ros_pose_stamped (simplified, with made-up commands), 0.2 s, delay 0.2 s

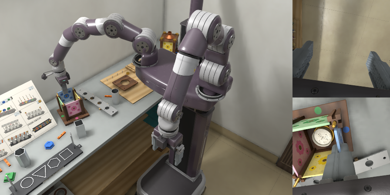R 316 -617 153, 1 0 -100, -26 -97 0, 3. L 389 208 332, 0 0 -100, 0 100 0, 94. Base. Camera 874 542 1108, -57 -51 -65, -66 75 -1
right_pose: {position: {x: 0.3155, y: -0.6166, z: 0.1532}, orientation: {x: 0.992, y: -0.129, z: 0.003, w: 0.001}}
right_gripper: {position: 0.0027}
left_pose: {position: {x: 0.3890, y: 0.2075, z: 0.3321}, orientation: {x: 0.000, y: -1.000, z: -0.001, w: 0.001}}
left_gripper: {position: 0.0940}
base: {forward: 0.0000, left: 0.0000, turn_left: 0.000}

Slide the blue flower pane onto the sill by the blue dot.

right_pose: {position: {x: 0.3152, y: -0.6158, z: 0.1286}, orientation: {x: 0.992, y: -0.129, z: 0.004, w: 0.002}}
right_gripper: {position: 0.0000}
left_pose: {position: {x: 0.3889, y: 0.2073, z: 0.3321}, orientation: {x: 0.000, y: -1.000, z: -0.001, w: 0.001}}
base: {forward: 0.0001, left: 0.0000, turn_left: 0.000}
